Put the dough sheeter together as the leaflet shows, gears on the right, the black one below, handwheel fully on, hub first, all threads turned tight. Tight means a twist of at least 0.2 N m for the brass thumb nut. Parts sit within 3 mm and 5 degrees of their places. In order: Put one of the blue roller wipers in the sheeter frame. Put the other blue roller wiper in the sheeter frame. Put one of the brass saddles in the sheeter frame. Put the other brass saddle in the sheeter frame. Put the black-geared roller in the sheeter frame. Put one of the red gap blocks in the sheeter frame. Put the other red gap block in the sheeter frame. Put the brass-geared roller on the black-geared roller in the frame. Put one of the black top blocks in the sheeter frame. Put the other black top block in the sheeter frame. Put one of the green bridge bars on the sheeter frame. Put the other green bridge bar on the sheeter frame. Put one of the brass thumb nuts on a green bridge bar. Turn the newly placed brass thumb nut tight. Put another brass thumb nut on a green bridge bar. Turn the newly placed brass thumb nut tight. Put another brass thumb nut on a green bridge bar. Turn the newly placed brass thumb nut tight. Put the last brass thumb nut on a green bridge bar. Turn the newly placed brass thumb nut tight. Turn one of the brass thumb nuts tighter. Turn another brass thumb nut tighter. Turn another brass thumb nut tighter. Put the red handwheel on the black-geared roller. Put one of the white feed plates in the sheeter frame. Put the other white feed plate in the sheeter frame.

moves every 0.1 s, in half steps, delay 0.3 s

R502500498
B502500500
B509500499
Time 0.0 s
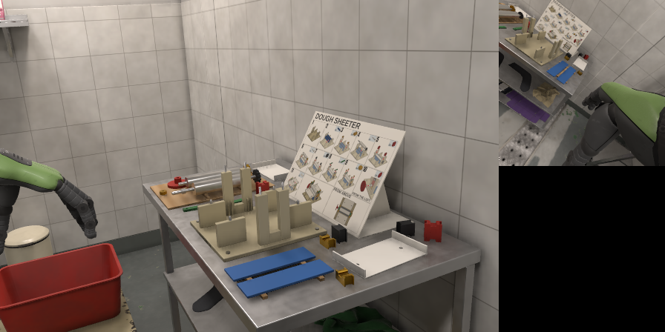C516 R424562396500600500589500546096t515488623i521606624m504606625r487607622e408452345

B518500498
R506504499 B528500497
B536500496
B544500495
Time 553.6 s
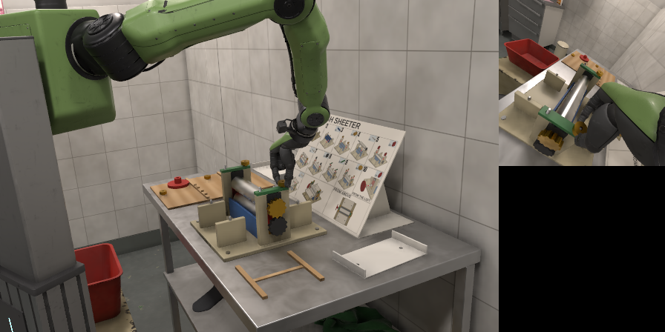C516 R516589521493600497454500589009t510529624i517560624m507545563r490544555e518482464

hold
hold
Rt517537482i504473487
Rt509520494i501486495
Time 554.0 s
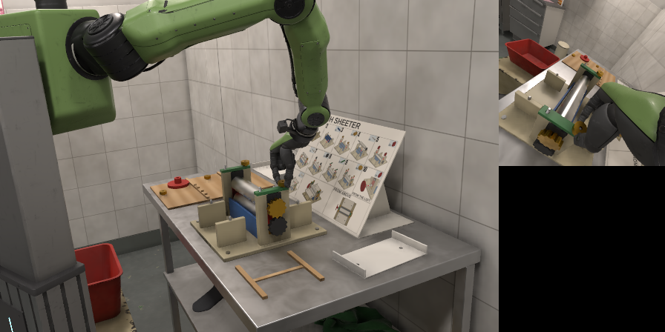C516 R516589522493600497454500589009t512529624i517561624m507545563r490544555e518482464

R498498498500504500500t499500500i501500500
Rt499499500i501501500
R498498498t500498500i501503500
Rt501497499i500503500
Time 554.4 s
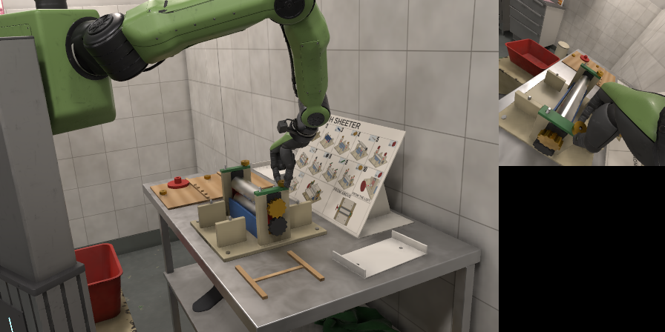C516 R516589522493600497454500589010t512528624i516561624m507545563r490544555e518482464

R500498498t502494499i500507500m500499503r500499502
Rt503495500i499506501m500499506r500499505
Rt502498501i498505501r500499505
R497498497t502501501m499500506r500499505
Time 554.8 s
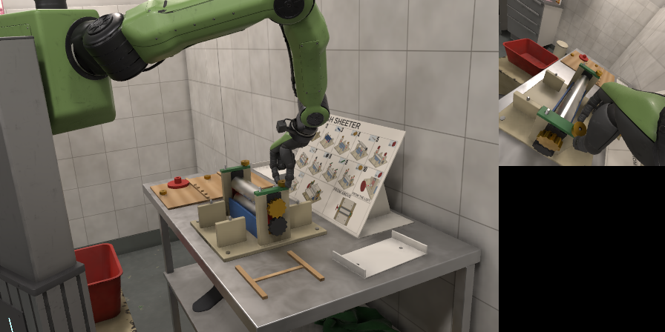C516 R516589522493600497455500589017t512523624i517566625m507545563r490543556e518482464

Rm499500505r500499505
Ri499501500m500499505r500499504
R499494496m500500502r500499503
R499480496m500500502r500499502e500482498
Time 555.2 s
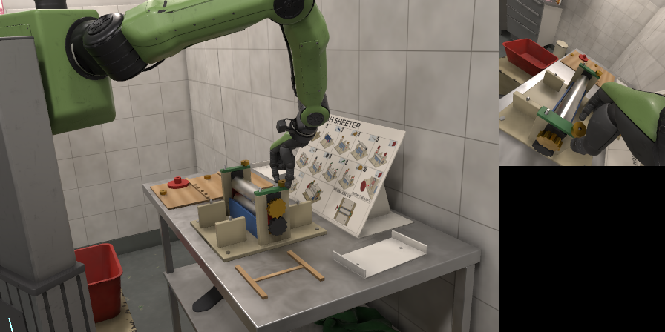C516 R516589522493600497455500589021t514522625i516571626m506544571r490542563e518481464

R497464497m500500501e500466498
R497452497e500458498
R497448495e500454498
R497450495e500456500
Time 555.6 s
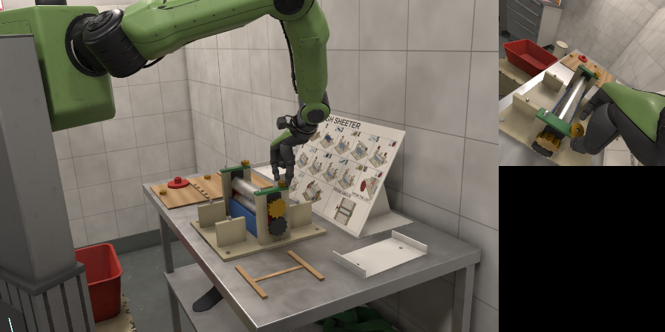C516 R516586522493600497455500589021t515522625i515572626m506543574r490540566e518480464

R499458494e500458500
R499474494e500474500
hold
hold
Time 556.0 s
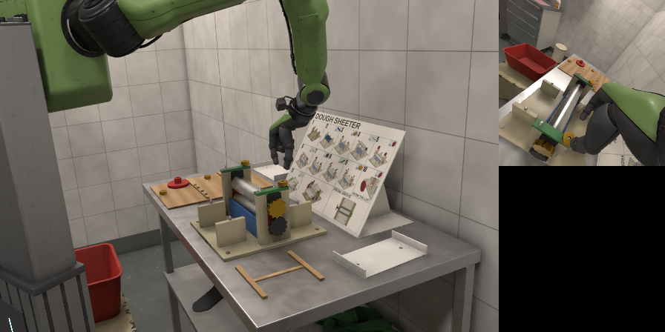C516 R516575522493600497455500589021t515522625i515572626m506543574r490540566e518470464

hold
hold
hold
B500500502
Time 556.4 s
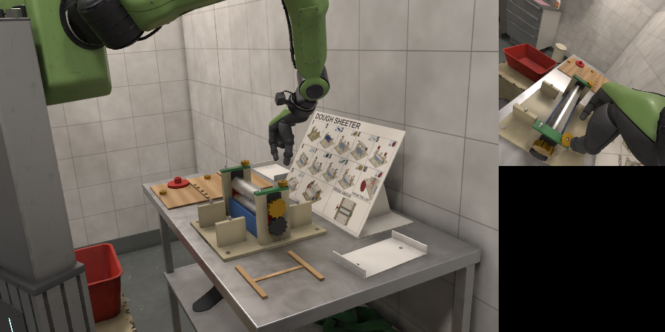C516 R516574522493600497455500590021t515522625i515572626m506543574r490540566e518467464

B500500508
B500500518
B500500528
B500500536
B500500544
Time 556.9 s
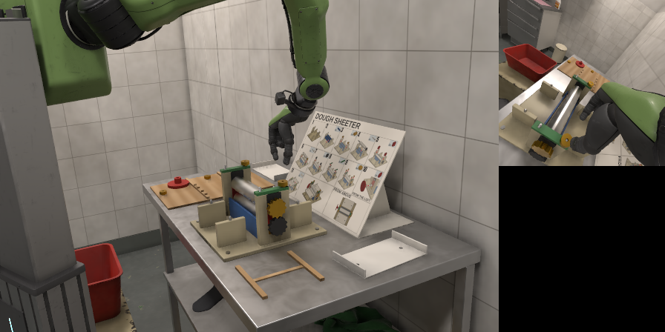C516 R516574523493600497455500589021t515522625i515572626m506543574r490540566e518466465

R496498499 B500500552
B500500559
B500500564
B500500569
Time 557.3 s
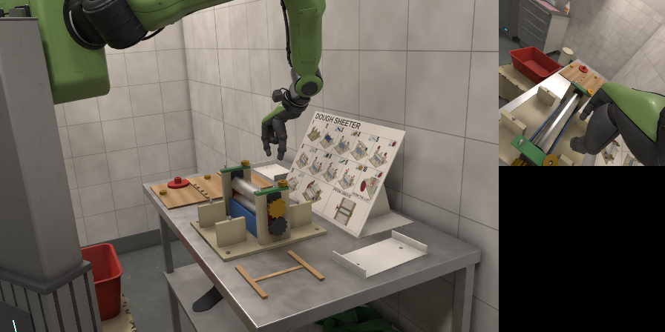C516 R510574538494600496444500583021t515522625i515572626m506543574r490540566e520466484

B500500573
B500500577
B500500579
B500500581
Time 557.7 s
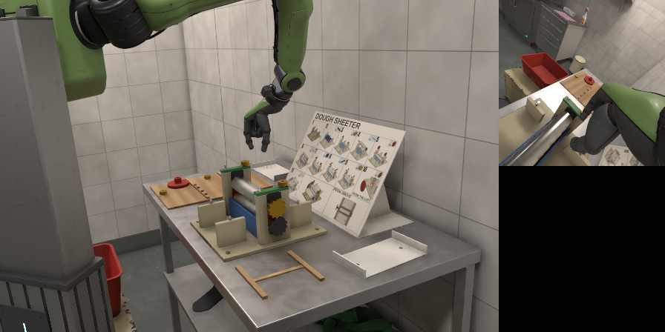C516 R498574561495600495428500570021t515522625i515572626m506543574r490540566e519466511

B500500581
B500500580
R499498496 B500500578
B500500575
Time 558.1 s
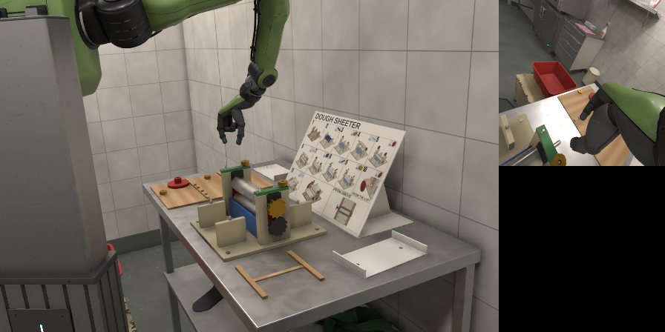C516 R480574582496600494415500553021t515522625i515572626m506543574r490540566e512466534

B500500571
B500500566
B500500560
B500500553
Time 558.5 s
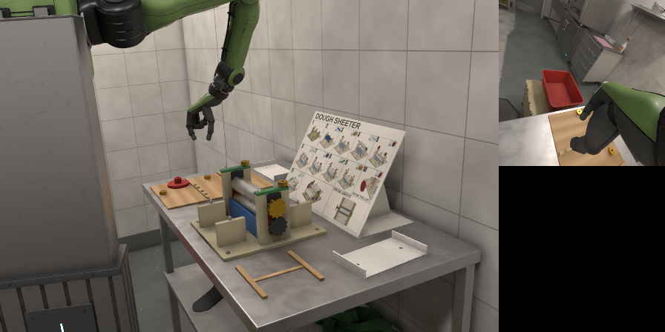C516 R452574602498600493404500529021t515522625i515572626m506543574r490540566e494466567

B500500545
B500500537
R503498495 B500500529
B500500521
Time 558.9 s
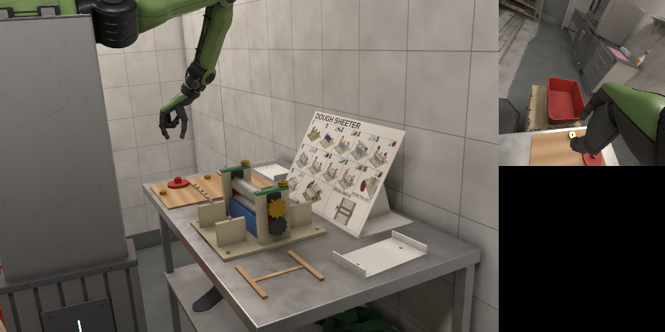C516 R433573610499600493401500513021t515522625i515572626m506543574r490540566e483466579

B500500511
R505500497
hold
hold
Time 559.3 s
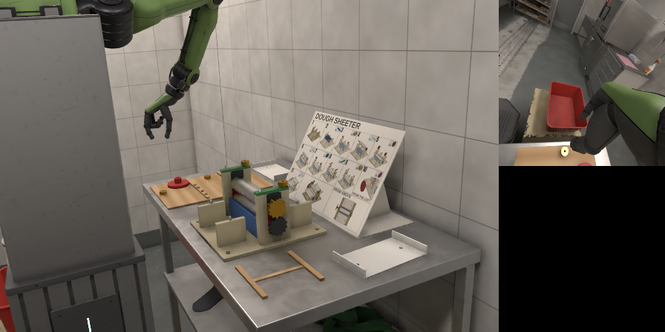C516 R421573613500600493400500504021t515522625i515572626m506543574r490540566e474466588

hold
hold
R494484511504502499500t500497500i500503500
R489470525506504499500
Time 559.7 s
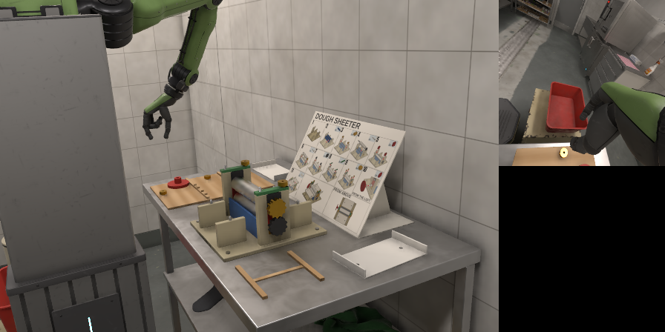C516 R421574613500600493400500503021t515522625i515572626m506543574r490540566e473467588

R486464532508506500500
R486462532508506500500i500501500
R489468525506506501500
R494476518506504499500
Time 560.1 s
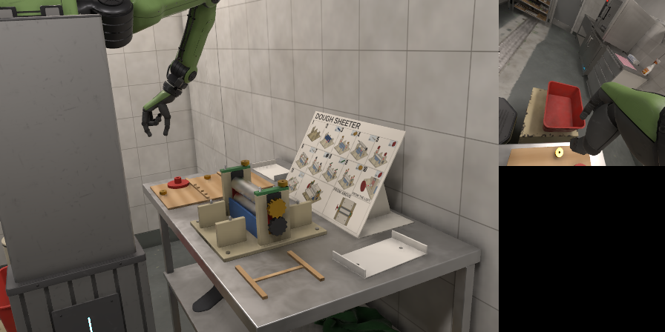C516 R420571616500600495400500505024t515520625i515574626m506543574r490540566e472464588

R497486507504502499500
hold
R503498495
hold
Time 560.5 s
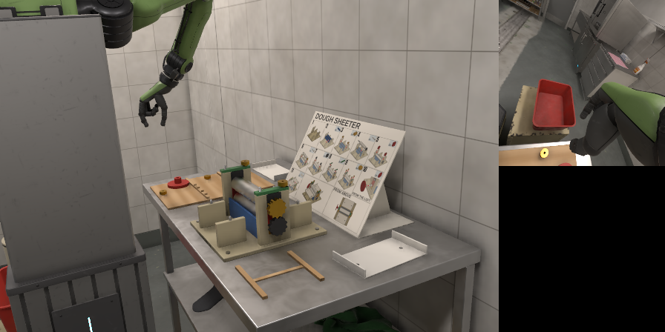C516 R417564623500600500400500509025t515519625i515575626m506543574r490540566e471460588

hold
R503504495
R503514495e500516500
R501524496e500528500
R502534498e500536500
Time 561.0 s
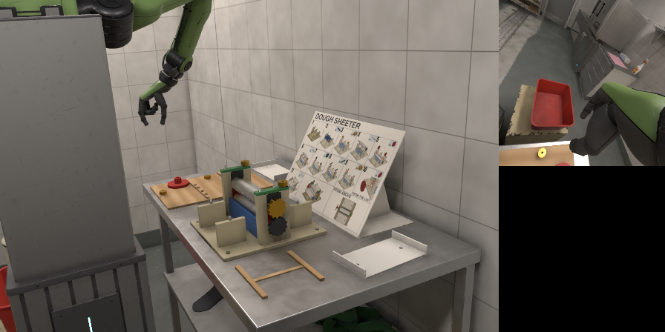C516 R417564624500600500400500509025t515519625i515575626m506543574r490540566e471460588

R502542498e498542500
R502550498e498546502
R501552496e498546502
R500550498e500544500
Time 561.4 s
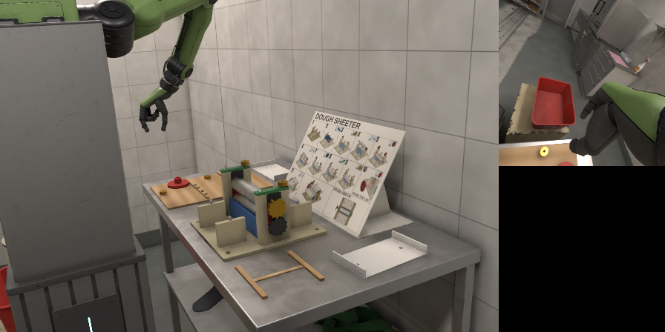C516 R417572623500600500400500509025t515519625i515575626m506543574r490540566e471468588

R500544498e500544500
R500546498e500544500
R500546498e500544500
R500544498e500544500
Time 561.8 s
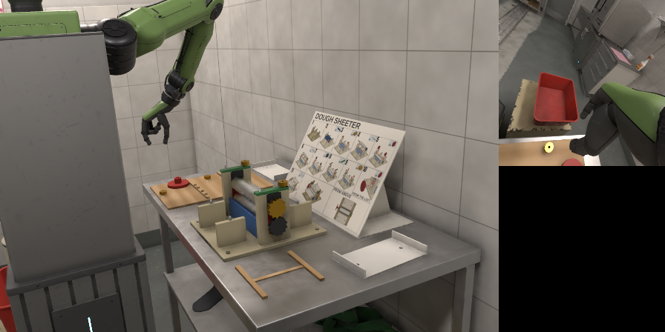C516 R417583623501600501400501509025t515519625i515575626m506543574r490540566e471478588

R500542500e500542500
R500544500e500544500
R500544498e500542500
R500544498e500544500
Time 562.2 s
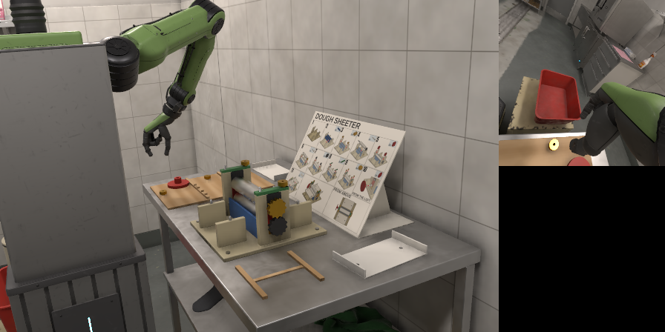C516 R417593623501600501400501509025t515519625i515575626m506543574r490540566e471488588

R500544498e500544500
R500546498e500544500
R500546498e500544500
R500546498e500544500
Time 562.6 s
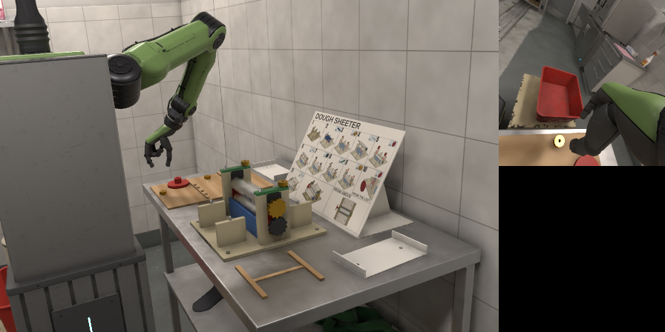C516 R417603623501600501400501509025t515519625i515575626m506543574r490540566e471498588

R500540500e500542500
R500530500e500538498
R500520498e500526500
hold
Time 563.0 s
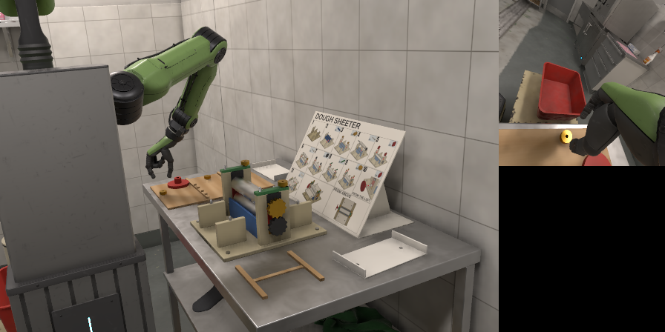C516 R417612623501600501400501509025t515519625i515575626m506543574r490540566e471506588

hold
hold
hold
hold
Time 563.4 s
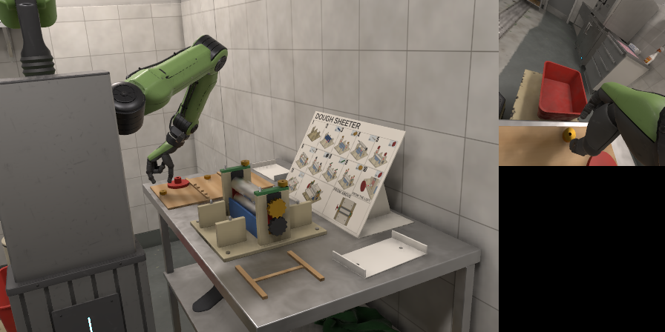C516 R417615624500600500400500509025t515519625i515575626m506543574r490540566e471512588

R503502497
R503514497e500516500
R501530496e500532500
R502542498e500542500
R502540500e500542500
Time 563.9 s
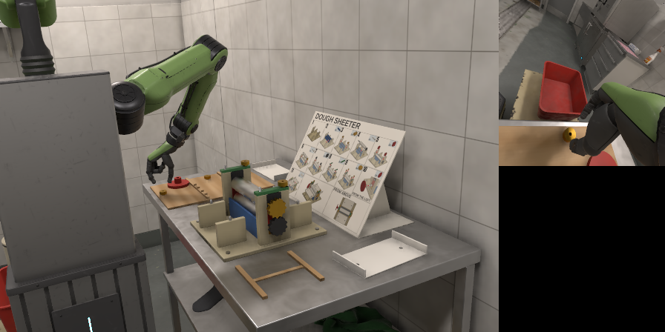C516 R417615623500600500400500509025t515519625i515575626m506543574r490540566e471511588

R500530498e500534500
R499512496
hold
hold
